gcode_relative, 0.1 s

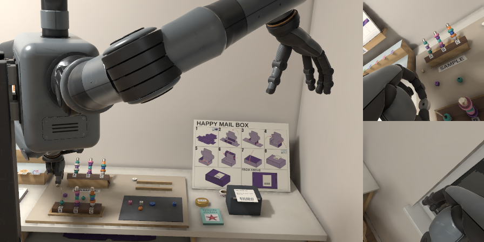R 498 -346 607, 0 0 -100, 100 0 0, 96, tips 17 -13 122, 29 106 123, 6 107 125, -18 107 121. L 94 366 130, 1 -1 -100, -11 -99 1, 7, tips 17 -29 107, 25 -61 109, 6 -45 64, -14 -42 56. Base. Camera -92 -1062 782, 40 87 -28, 91 -40 5

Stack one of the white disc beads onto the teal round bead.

T2 G91 G1 X0.3 Y-0.9 Z-7.0 A0.0 B0.0 C0.0 S0.0
